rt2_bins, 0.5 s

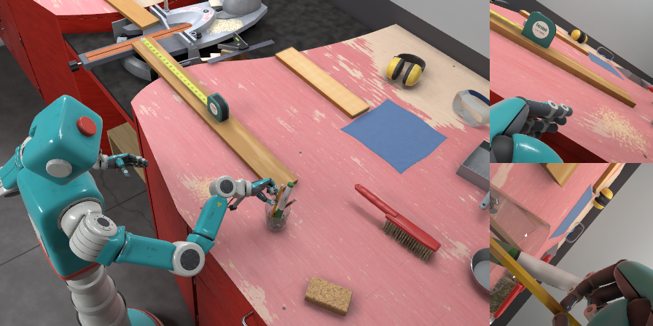R 501 -251 1044, 41 -85 -33, 89 45 -2, 1, tips 11 21 72, 12 33 73, 4 29 42, -7 27 38, -14 28 34. L 261 115 978, 31 -94 -11, -94 -33 13, 63, tips 10 8 81, 14 -69 82, 3 -70 83, -8 -70 80, -19 -69 68. Camera -56 -766 2052, 42 50 -76, 80 -60 4

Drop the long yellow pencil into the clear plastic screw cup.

0 128 129 125 128 128 128 255 128 128 128 128 128 128 128 128 128 128 128 128 128 128 128 128 128 128 128 128 128 0 128 128 128 128 128 128 128 128 128 128 128 128 128 128 128
